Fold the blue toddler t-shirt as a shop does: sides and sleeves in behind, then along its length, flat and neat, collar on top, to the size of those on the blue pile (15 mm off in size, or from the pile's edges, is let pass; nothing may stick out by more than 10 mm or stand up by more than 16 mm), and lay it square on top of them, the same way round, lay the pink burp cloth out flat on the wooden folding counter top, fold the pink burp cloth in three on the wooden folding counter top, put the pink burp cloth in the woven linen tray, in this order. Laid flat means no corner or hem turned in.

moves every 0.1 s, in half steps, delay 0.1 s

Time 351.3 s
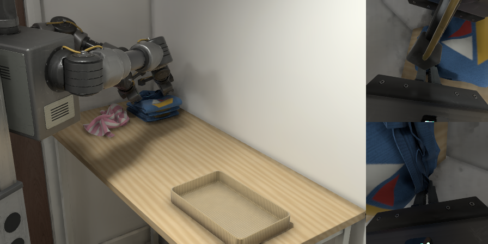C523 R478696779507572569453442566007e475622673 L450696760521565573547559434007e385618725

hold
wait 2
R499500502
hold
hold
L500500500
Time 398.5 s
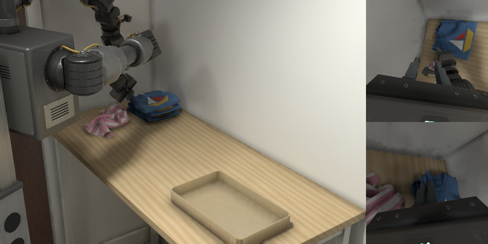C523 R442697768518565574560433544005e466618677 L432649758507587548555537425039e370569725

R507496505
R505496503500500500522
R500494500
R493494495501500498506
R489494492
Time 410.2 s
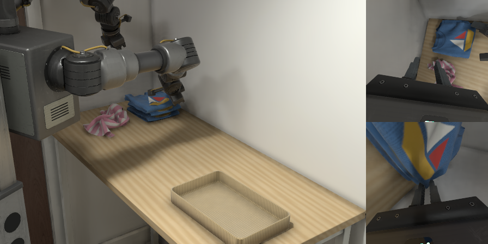C523 R490698760508566574456436562014e498618657 L432649758507587548555537425039e370568724

R502502497500500500493
hold
hold
R500502500
hold
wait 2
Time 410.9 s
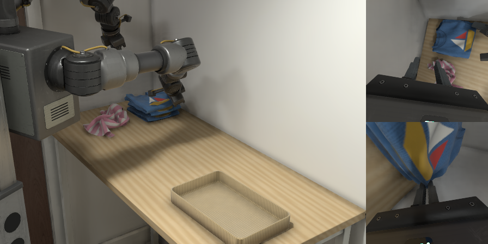C523 R490698760508566575456435562008e498618656 L432649758507587548555537425039e370568724

R502500501
R503500502
R507500505
R508500506
R508500506
R507500505
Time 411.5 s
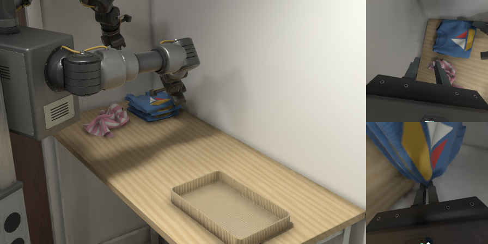C523 R492698761508566574456436562008e498619657 L432649758507587548555537425039e370568724

R508500503
R508498503
hold
R502500501
hold
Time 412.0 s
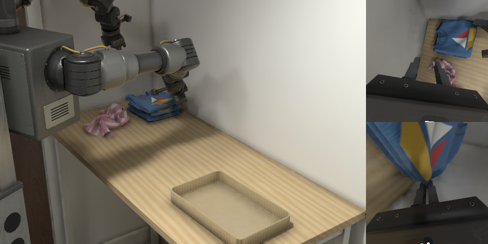C523 R493698762508566574456436562008e498619657 L432649758507587548555537425039e370568724

hold
R500500503
R502500504
R502500504
R502500504498500499510
R502498504
R502496501500500500520
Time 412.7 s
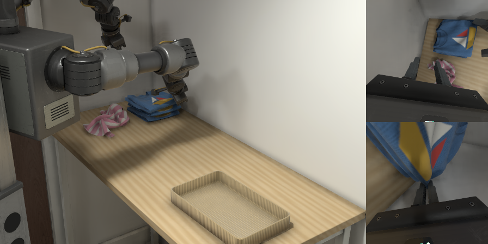C523 R493698762508567574455436562007e497619658 L432649758507587548555537425039e370568724

R498494499
R500492497500500500514
R501490496
R500490493500500500509
R501490491
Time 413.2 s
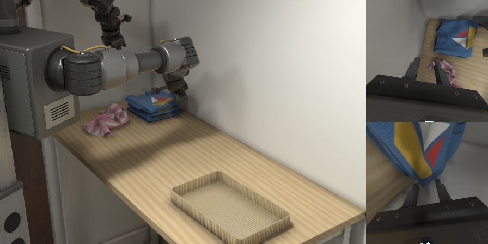C523 R494697762508567574455436563042e498618657 L432649758507587548555537425039e370568724

R503488490
R502482487498500499500
R498474486496498499500
R496466485496498499500
R493460483496498499495
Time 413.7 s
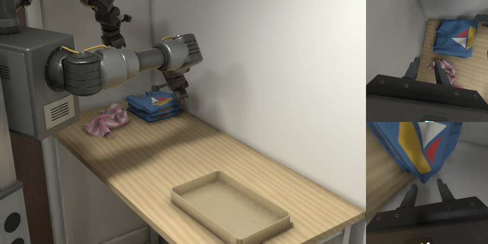C523 R494692759508567573455437563050e500614655 L432649758507587548554537425039e370568724

R493458483494498498500
R492460484494498498490
R495466487494500498500
R495472489496500499500
R497484493
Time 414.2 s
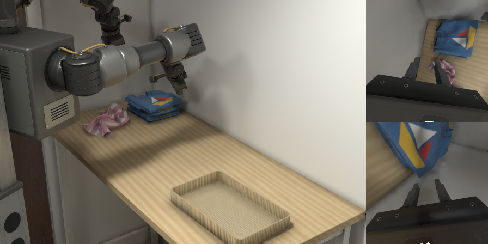C523 R492683755508570570453440565040e502605652 L432649758507587548555537425039e370568724

hold
R500500500
hold
hold
hold
R494496488497508508500e500486497
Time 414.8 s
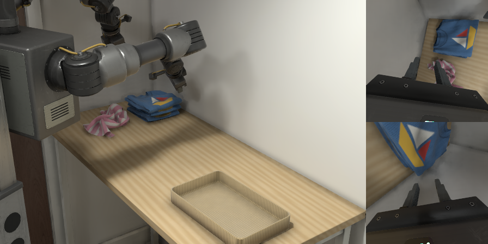C523 R492681754508571570453441566040e503603652 L432649758507587548555537425039e370568724

R490490476495518514500e503486495
R487484466496522517500e510484485
R486482458497522518500e516482477
R485480452497522518500
R481480447494524518500
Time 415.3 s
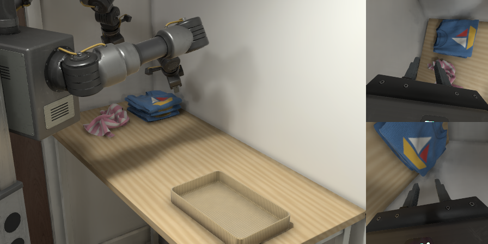C523 R489678747510574566472438573040e505600649 L432649758507587548555537425039e370568724

R479478446494524518500
R476476444494522518500
R474478443496522517500
R473478442496522517500
R470482445494522518500e505478486
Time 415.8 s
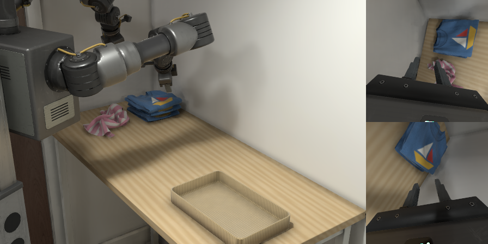C523 R483672733511578561497439579040e509595643 L432649758507587548555537425039e370568724

R468482445496524519500e502472487
R467486450496524519500
R465490453494522518500
R463492459495522514500
R457494460496524512500
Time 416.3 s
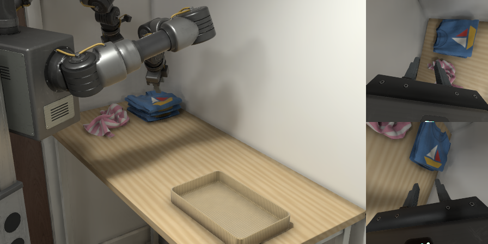C523 R475668720510582557523443579040e510590640 L432649758507587548555537425039e370568724

R453494459497524510500
R450494457497524510500
R447494457497524510500
R445496456497524510500e456466538
R444496458499524509500
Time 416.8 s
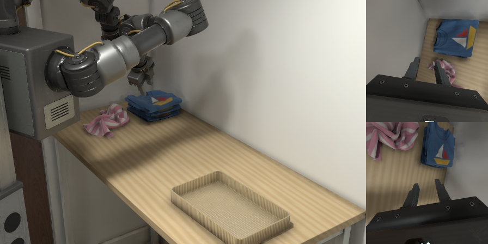C523 R463667709514584553544447573040e504584645 L432649758507587548555537425039e370568724

R443496460497524510500
R443498460497524510500e432448540
R449498461497524510500e427444537
R454498465497524510500e434454531
R457498467497524510500
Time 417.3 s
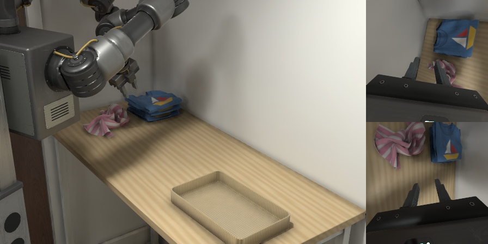C523 R449666698517586549563453562040e488573655 L432649758507587548555537425039e370568724

R464498472497524510500e442466520
R472498478497522510500e446464511
R483498486498514506500e465472505
Re484488501
hold
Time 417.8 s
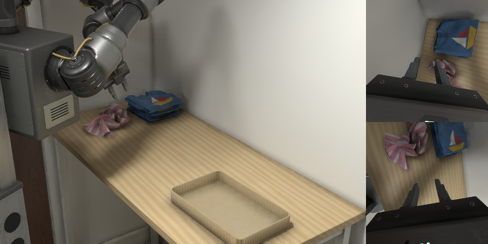C523 R442665693519588544576458551040e475564660 L432649758507587548555537425039e370568724

hold
hold
L511508505501502496500
L521518512501504491500
L533528519504504488500
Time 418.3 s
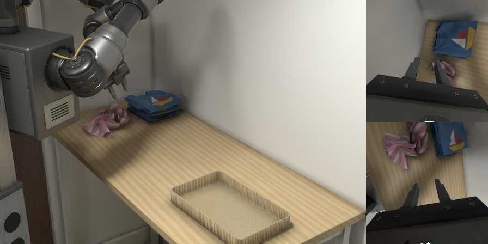C523 R442665692518588544576459551040e475564660 L433651758509587548555536424039e370569725

L540532523504504488500
L545538522504504488500
R500500500 L549542525504504488497
L549544527502504487500
L551544529502504487500
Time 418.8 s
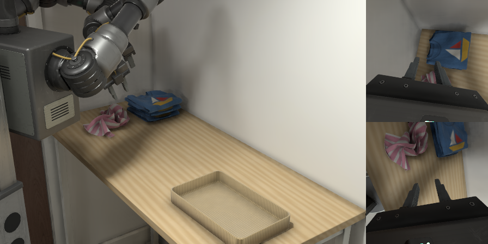C523 R442665693518588544576459551040e475564660 L444660764519584550556533424036e374578727

L549544527502504487500
L548544526504504488500
L540542526504504488500e517542500
L537538524504504488500
L532536520501504488497
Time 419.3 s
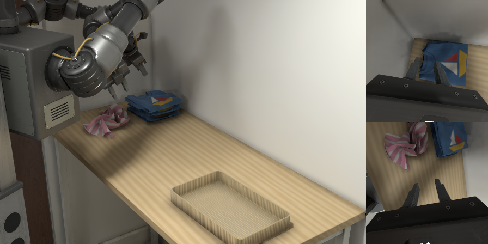C523 R442666693518588544576459551040e475564660 L456671772529581551556529423036e379590728

L527536521498502489500e499554512
L523536523498502489500
L520536527498502489500
L519536526499502492500
L519536526499502492500
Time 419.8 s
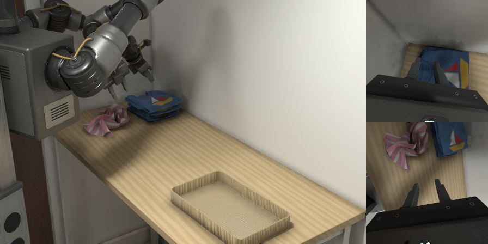C523 R442665693518588544576459551040e475564660 L462681778538578550557522421033e380603729

L516534526498502489500
L513532526498502489496
L511530525498500489500
L512528521497500490495
L510522517499502492500
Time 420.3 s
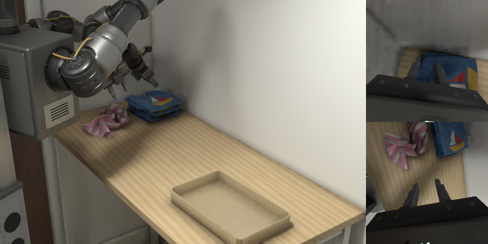C523 R442665693518588544576459551040e475564660 L466689784545576548558516420033e381613729

L508516513499502492500
L504508508
L500504503500500497500
hold
hold
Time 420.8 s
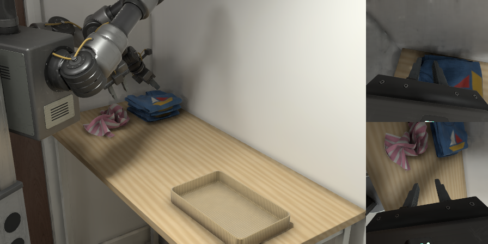C523 R442665693518588544576459551040e475564660 L467692787549574547558512420028e381619728

hold
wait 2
R500500500 L500506503
L500514503
L501522506
L500524507500500500497
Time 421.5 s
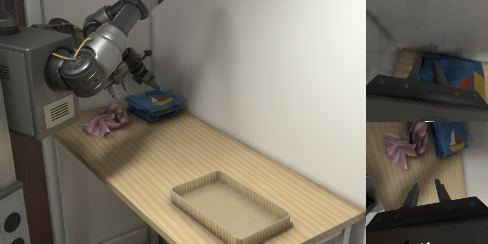C523 R442665693518588544576459551040e475564660 L468694787549574547558512420028e382620728

L498524506
L498518506
L500510503501500498496
L501504498501500498491
L503502495500500500500
